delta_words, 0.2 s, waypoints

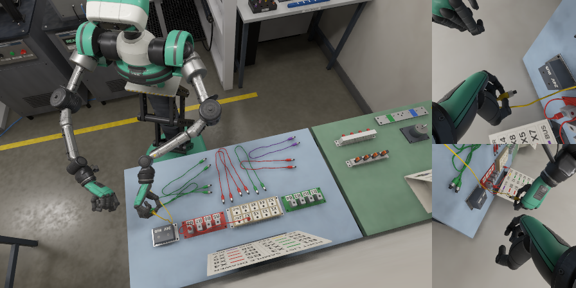R -481 949 196, -2 50 -87, 100 -1 -2, 14, tips 17 26 106, 17 67 108, 6 43 74, -10 40 66, -21 39 59. L -275 953 186, 58 50 -64, 74 -1 67, 3, tips 18 -33 107, 18 -57 108, 7 -45 62, -10 -43 56, -22 -41 51. Base. Camera 2021, -3 88 47, 100 3 0

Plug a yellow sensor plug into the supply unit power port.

R right 0t500500500i500500500m500500500r500500499l500500500 L right 12 down 55 near 34 tipnear 1 ccw 1 tipright 1 close 3t502487494i502513492m500500501r500500500l501500500 B500500500
